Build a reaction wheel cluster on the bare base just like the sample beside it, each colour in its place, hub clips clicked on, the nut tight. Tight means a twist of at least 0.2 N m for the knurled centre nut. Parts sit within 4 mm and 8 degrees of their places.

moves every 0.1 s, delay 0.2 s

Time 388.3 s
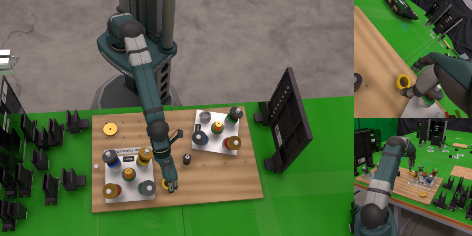C561 R513843371500600500531500405063t515508624i521586626m504586625e474764477

hold
R500500500
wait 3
R500499495t500513500i500489500m500488500
R501499490501500500500
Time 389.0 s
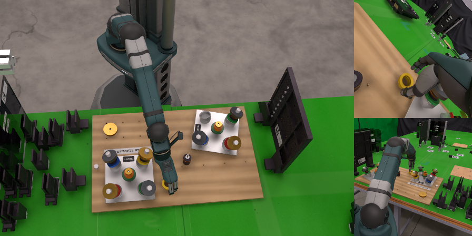C561 R513847371500600499531499405063t515508624i521586626m504586625e474765477

R502499488t500512500i500489500m500488500
R502499490t500510500i500487500m500488500
R500500494500500500500t500509500i500493500m500495500
R500503498t500502500i500493500m500495500
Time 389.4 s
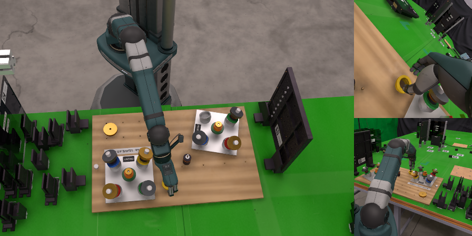C561 R513847368500600500531500405043t515518624i521577626m504576625e475768474

Rt500503500m500497500
R500500500t500502499i500495499m500498499
Rt501507498i500494498m500497499
Rt500502500i500498500m500499500
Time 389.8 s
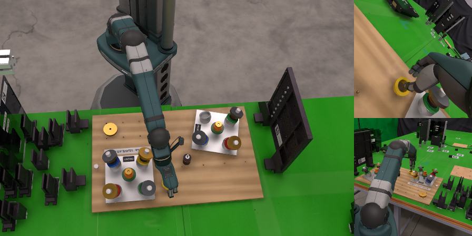C561 R513848366500600500531500405026t515525625i521567626m504567625e475770473

Rt500504499i500498499m500498500
Rt500506499i500497499m500498500
R500501500t500499500i500503500m500501500
R500505500t500497501i500504501
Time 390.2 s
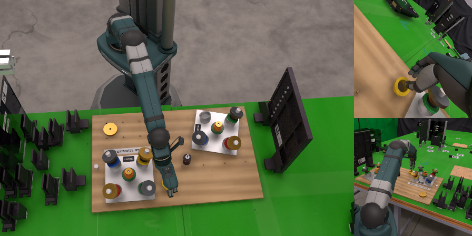C561 R513848366500600500531500405018t515530624i521562625m504565625e475770473

R500509500
R500510500
R500509501
R500508501
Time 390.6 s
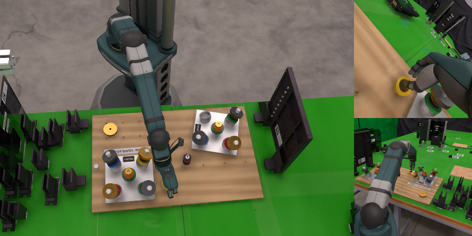C561 R513850366500600500531500405021t515529624i521565625m504566625e475770472

R500505500
R499502500t500499500
hold
R500500500
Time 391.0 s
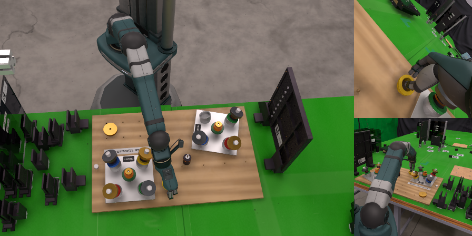C561 R514853366500600500531500405021t515529624i521565625m504566625e475771472

hold
Rt500504500i500495500m500496500
hold
Rt500504500i500495500m500496500
Rt500504500i500495500m500496500
Ri500495500m500496500
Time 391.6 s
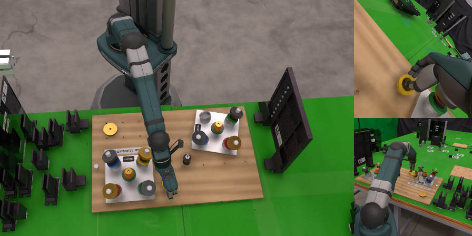C561 R513853366500600500531500405017t515531624i521562625m504563625e475771472

Rt500503500i500495500m500496500
Rt500504500i500494500m500495500
Ri500494500m500495500
Rt500499500i500500499m500495500
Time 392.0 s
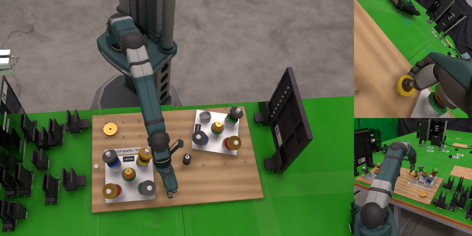C561 R513853366500600500531500405008t515534624i521556626m504559625e475771472

Rm500495500
Rt500504499i499495499m500500499
Rt501509498i499492499m500500499
Rm500502499
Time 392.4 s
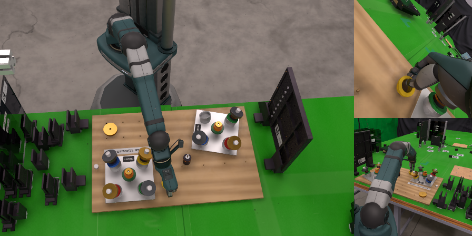C561 R513853366500600500531500405005t515534625i521555625m504553626e475771472

Rm500499500
hold
R500498500
R500496500
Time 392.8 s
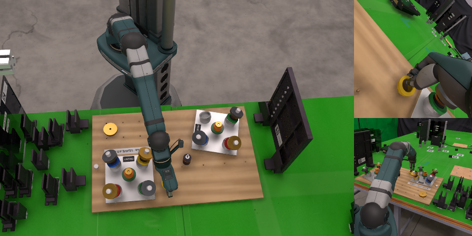C561 R513853366500600500531500405003t515536624i521554627m504555625e475771472

R500493500
R499490500
R499488500i500493497
R500487501
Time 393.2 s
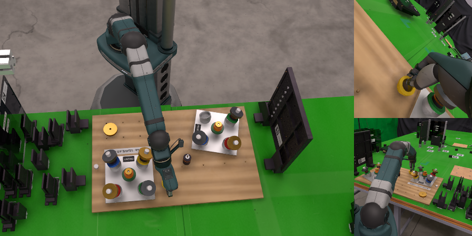C561 R514852366500600500531500405003t515536624i521553626m504554625e475771472

R500491501t501508498
R500496500m500499499
hold
hold
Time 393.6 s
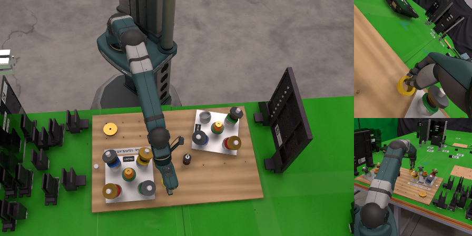C561 R513847366500600500531500405003t515536625i522553626m504554625e475769473

hold
R500488500t502509497
R500476501i499493497
R502465506
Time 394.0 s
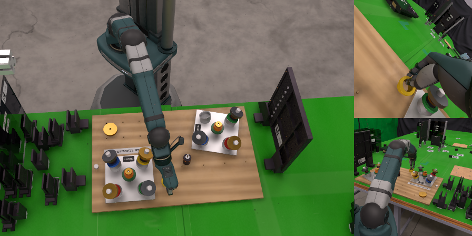C561 R513847366500600500531500405003t515536625i522553626m504554625e475769473

R504461513499499499500
R508464524497498498500
R511473535496498497500
R514483543495497497500
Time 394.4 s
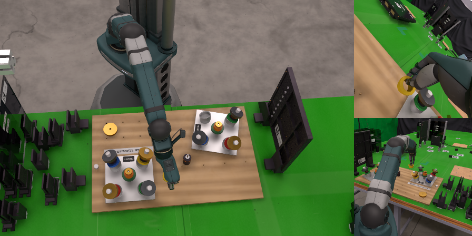C561 R515833368501600499531499405002t515536624i522553626m504554625e474764478

R516492547495496496500
R516498548495495496500
R517500549494494497500
R518501550494493497500
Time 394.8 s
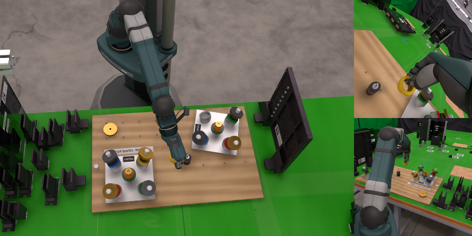C561 R521825385506599491535490407002t515536624i522553626m504554625e472750493

R518502550494492497500
R518502549494491497500
R519502550494491498500
R519501551493490498500
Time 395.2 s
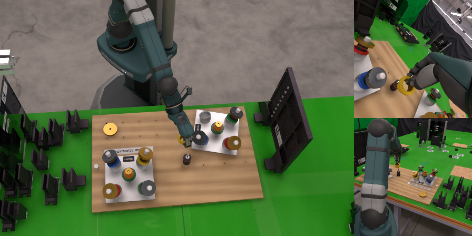C561 R529826406511598482544479413002t515536624i522553626m504554625e469742509

R519501550493489498500t503508498i499492497
R519502550493488499500
R519504549492487500500
R519506547492486500500
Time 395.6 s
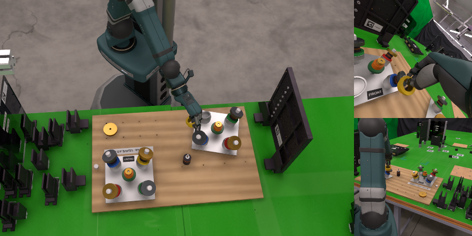C561 R537826426518595473556468423002t515536624i522553626m504554625e466738521

R519509541493487501500
R518518527495490501500
R517525513497494500500
R513523503
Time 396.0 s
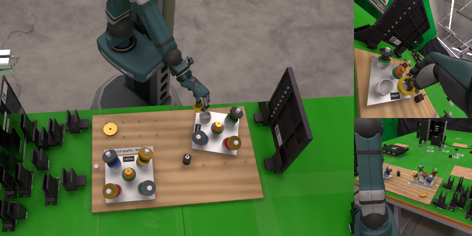C561 R545828445523591466569460440003t515536624i522553626m504554625e463737528

R508517499500499500500
R503508498
hold
hold
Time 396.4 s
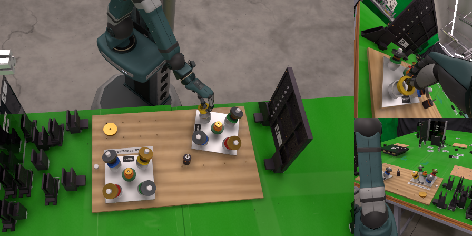C561 R550837447524590464573459445003t515536624i522553626m504554625e470738522

hold
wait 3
R501503499
R502506498500500501500
R502506497
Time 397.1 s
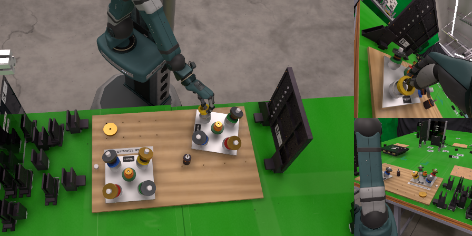C561 R551838447524590464573459445003t515536624i522553626m504554625e471739521

R501504498
hold
hold
hold
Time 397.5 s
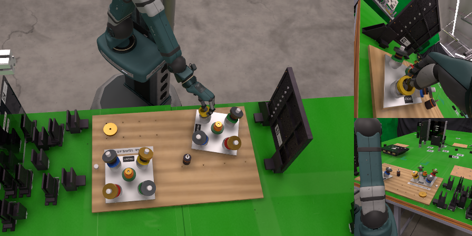C561 R551841446523591465573460445003t515536624i522553626m504554625e472739520

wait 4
R499501500
R500502500
R500503499
R501503499
R501502499
R501502499
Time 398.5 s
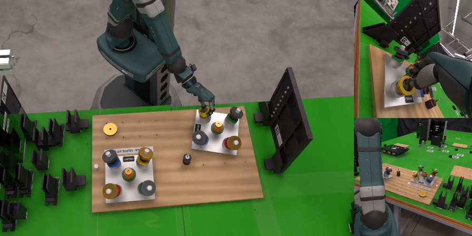C561 R551842446523590464573460445003t515536624i522553626m504554625e473740519

R500502499
hold
hold
hold
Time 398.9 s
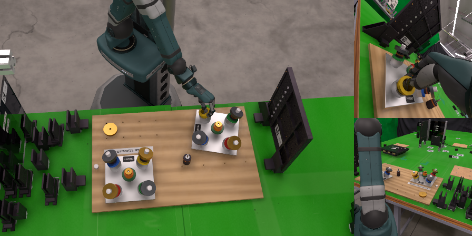C561 R552843445523590464573460445003t515536624i522553626m504554625e474740518

R501502500
R501504499
R501504498
R501503498
R501502499
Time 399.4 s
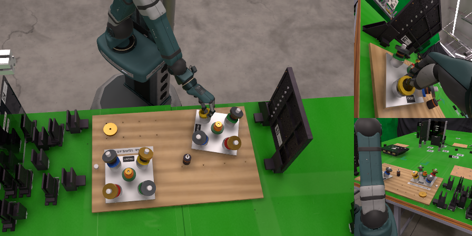C561 R552843445523591464573460445003t515536624i522553626m504554625e475741517

R501502500
R500501500
hold
hold
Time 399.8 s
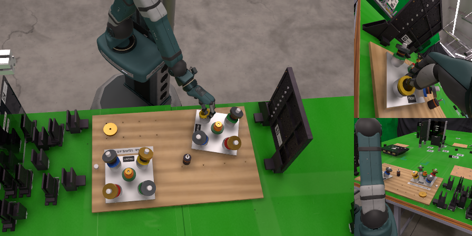C561 R552845444523591464573460445003t515536624i522553626m504554625e476741516

R500500500t501504499i499496499m500499500
Rt500501500i500499500m500499500
Rt500498500i500502500m500502500
Rt500496500i500505500m500505500
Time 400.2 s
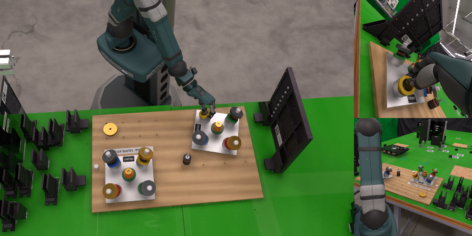C561 R552845444523590464573460445003t515536624i522553626m504554625e476741516

Rt500491500i500510499m500510500
Ri500511499
Rt500497499i500508499
Ri500503500
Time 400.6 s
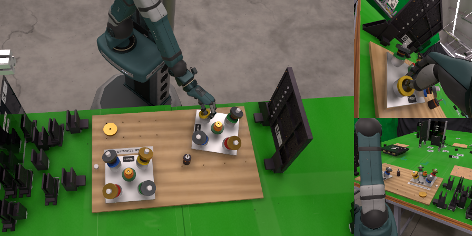C561 R552845444523590464573460445015t515530625i522560626m504561625e476741516

Rm500501500
Rt500501500
R499496501
R497490504
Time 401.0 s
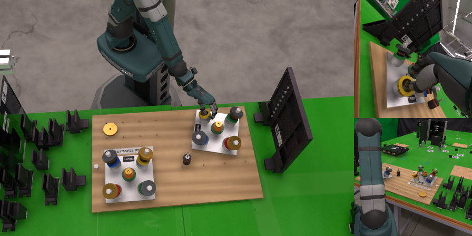C561 R552845444523590464573460445021t515529624i522565625m504564625e476741516

R495486505
R495487505
R497491503
hold
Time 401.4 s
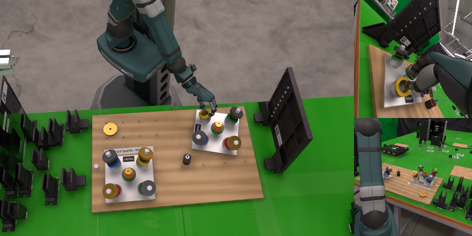C561 R551841446523590464573459445021t515529624i522565625m504565625e473740519

hold
hold
R496488503t500488500i499511500m500512500
R491477502502502500500
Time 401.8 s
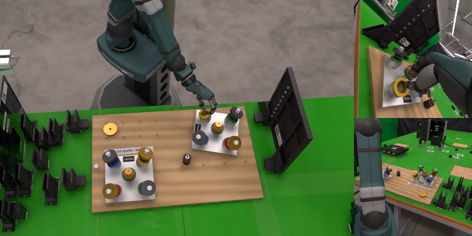C561 R550839447523590464573459445021t515529624i522565625m504565625e471739521

R487476486506507500500
R485482466510511501500t500496500i500504500
R485490453512514503500
R484495447512514504500
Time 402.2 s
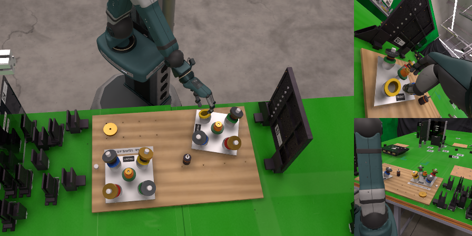C561 R546831443521593468569463438043t515518624i521575625m504576625e466737525

R484498443512513505500
R483498442511512505500
R483498441511511506500
R483499443510509506500
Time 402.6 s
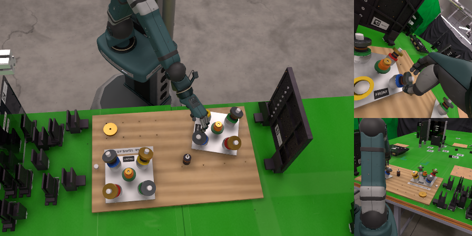C561 R540829425512598482558478422044t515517624i521576625m504577625e469740516

R485506451508507506500
R487513462506505504500
R492516478
R496516491500500501500
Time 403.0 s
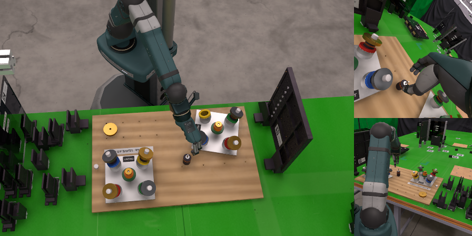C561 R533830402503600497547496412044t515517624i521576625m504577625e475747500

R498509498
R499504500
hold
hold
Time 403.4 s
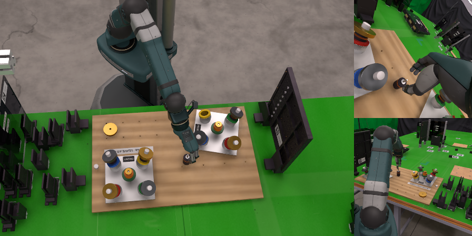C561 R530836397500600499546499411044t515517624i521576625m504577625e476751494

hold
R500508500
R500518500
R500524500
R500525500
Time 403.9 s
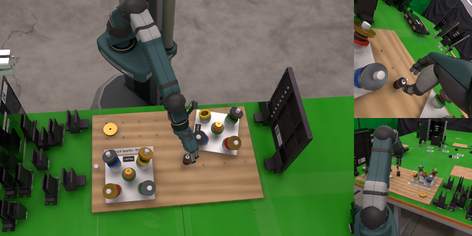C561 R530837397500600499546499411044t515517624i521576625m504577625e476751494

R500520500
R500515501
R499508501
hold
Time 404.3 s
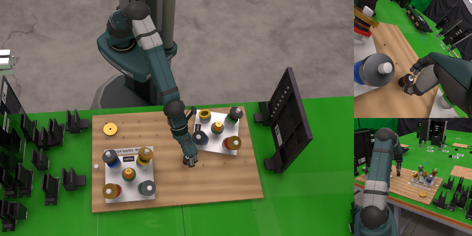C561 R531847396500600499546499411044t515517624i521576625m504577625e478754491

hold
hold
Rt500506500i500495500m500495500
hold
Ri500495500
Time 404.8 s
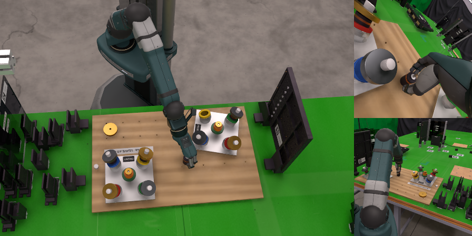C561 R530849397500600499546499411044t515517624i521576625m504577625e478754490

Rt500504500i500495500m500495500
Rt500503500i500495500m500495500
Rt500503500i500498500m500495500
Rt500504500i500501500m500495500
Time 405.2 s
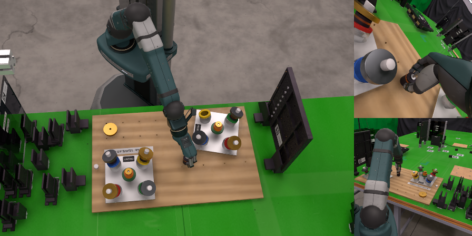C561 R530849397500600499546499411031t515524624i521570625m504570625e478754490

Rt500499500i500499500m500501500
Rt500505499i500495499m500499499
Rt501511497i500491498m500497498
Rt501513497i500491498m500495499
Rt501509498i500494498m500496499
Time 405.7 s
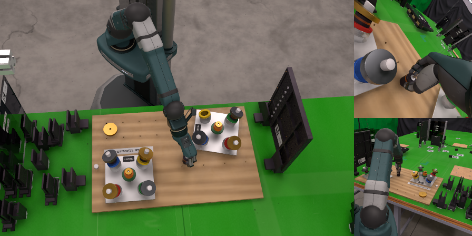C561 R530849397500600499546499411026t515526624i521567625m504568625e478754490

Rt500509498i499493498
hold
R500497500
R500492500
R500484500
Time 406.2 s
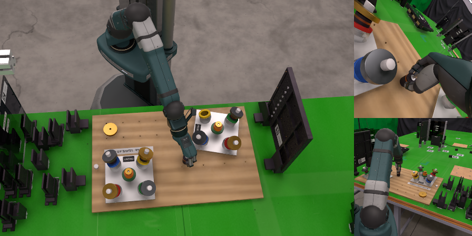C561 R530849397500600499546499411025t515526624i521566625m504567625e478754490

R500476500
R500478500t501511498
R500488500t501512497i500492498m500496499
Rt501514497i500491498
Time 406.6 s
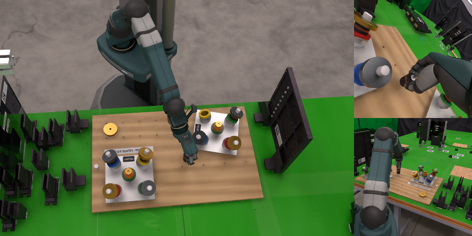C561 R530842397500600499546499411025t515526624i521566625m504567625e477753492

Rt501514496m501495498
Rt501515496i500490497m501494498
R500493501
R500480501
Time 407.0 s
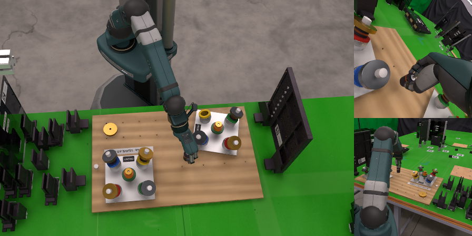C561 R530840397500600499546499411025t515527624i521566625m504567625e477752493

R500467505499500499500
R501457514498499498500
R504461528496498497500
R506475544493496495500
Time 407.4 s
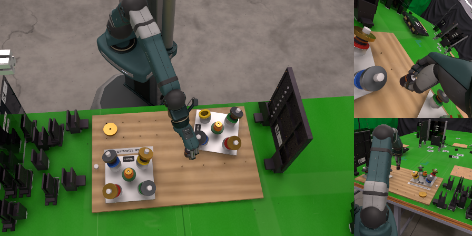C561 R531830398501600498546497411025t515527624i522566625m504567625e476750496

R508491553491494493500
R509502556491493493500
R510508558491491494500
R510509558490490494500
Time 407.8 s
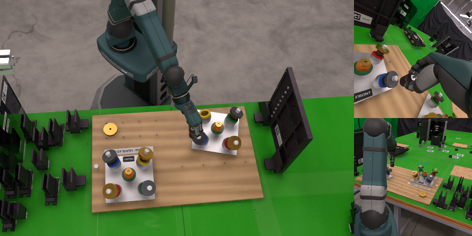C561 R534821417510599486551483416024t515527624i522566625m504567625e469741513

R510509558490488495500
R511509558489487496500
R511513549490487497500
R512520536492489498500
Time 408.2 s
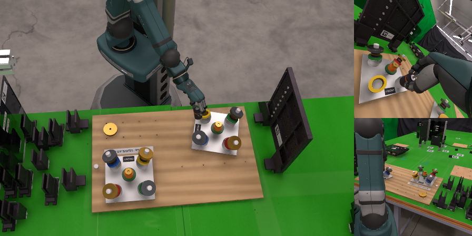C561 R539825440520594473562466429024t515527624i522566625m504566625e462736528

R512523520495493499500
R510520506
R506513500
R503505499
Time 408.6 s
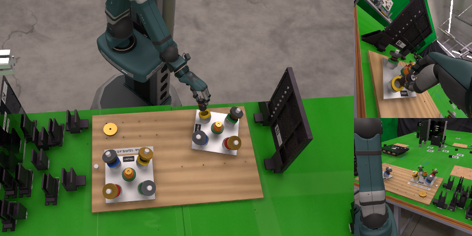C561 R544833452526590466570458442024t515527624i522566625m504566625e462736530

hold
hold
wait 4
R500502499498499502500
R501505498496497503500
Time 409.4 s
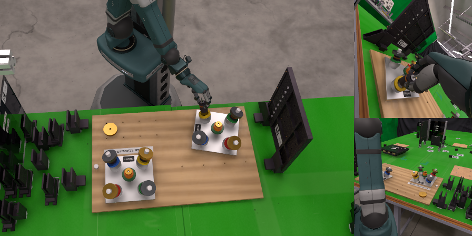C561 R545835452526590466570458442024t515527624i522566625m504566625e465737527

R502506498497498502500
R501505499
R501504499
R501504498t502515496i499490498
